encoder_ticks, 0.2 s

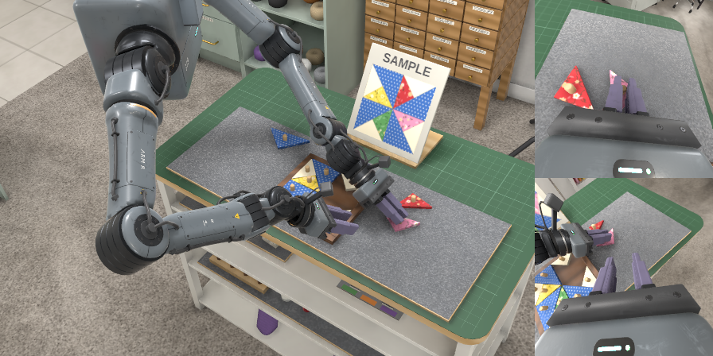R joints 17 77 -66 125 9 -28 -116, 441 -270 154, 74 30 -60, 37 -93 0, 30. L joints 42 4 -86 62 6 -27 -122, 573 -150 39, 67 -50 -55, -59 -80 0, 12. Torso joints 491. Base. Camera 420 -1189 1217, -12 70 -70, 99 7 -9
2246,2929,1302,3473,2148,1727,734,30,2522,2097,1064,2754,2119,1738,655,12,491,0,0,2048

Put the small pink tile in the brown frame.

2246,2928,1302,3473,2148,1727,733,30,2525,2102,1067,2767,2116,1730,656,0,491,0,0,2048
